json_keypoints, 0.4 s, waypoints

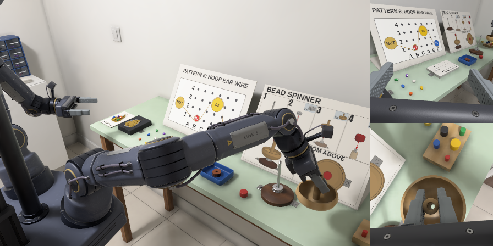R 322 -777 144, 18 -54 -82, -95 -32 0, 17. L 379 110 201, 50 -86 -7, -86 -50 2, 110. Camera -409 -814 696, 75 46 -46, 49 -87 -7
{"right": {"points": [300.3, -711.4, 242.7, 339.7, -770.7, 144.4, 304.2, -782.6, 144.4]}, "left": {"points": [318.8, 213.5, 210.1, 322.5, 77.2, 202.8, 434.9, 142.4, 200.0]}}

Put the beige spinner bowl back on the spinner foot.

{"right": {"points": [326.5, -662.5, 317.5, 368.0, -718.7, 219.4, 350.3, -728.2, 219.4]}, "left": {"points": [318.9, 213.2, 210.2, 322.5, 76.9, 203.0, 435.0, 142.1, 200.3]}}
